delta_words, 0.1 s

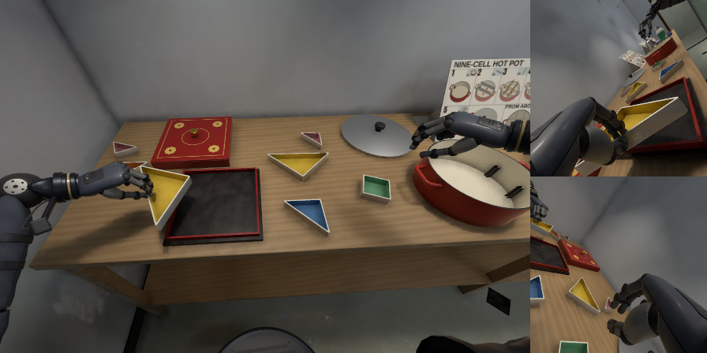R 373 333 391, -37 87 33, -65 -50 58, 15, tips 15 32 125, 24 62 126, 6 62 125, -10 40 66, -21 39 60. L -314 449 349, 44 86 27, -74 51 -43, 0, tips 15 -38 124, 24 -53 125, 7 -53 125, -10 -42 56, -22 -41 51. Base. Camera 559, 0 74 67, 100 0 0

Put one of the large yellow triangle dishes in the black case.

R right 0 tipaway 0t500500500i500500500m500500500l500500500 L right 15 down 4 away 11 cw 9 open 1t501483494i498508497m499509495r500500500l501501501 B500500500
